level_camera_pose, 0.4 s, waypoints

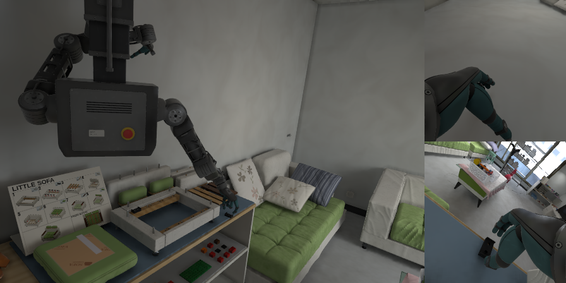R 177 809 1528, 0 100 -1, 84 0 -55, 55, tips 15 12 124, 23 82 125, 7 82 125, -10 40 66. L -407 -47 1589, -69 54 47, -39 27 -88, 96, tips 15 12 123, 21 -106 124, 4 -106 125, -13 -107 122. Base. Camera 864, 2 25 97, 100 -9 0
R544702632500600499584500445055t500500500i500500500m500500500r500500500 L398488647431554547461527412096t500500500i500500500m500500500r500500500 B500500500

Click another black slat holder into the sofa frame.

R544709632500600500584500445055
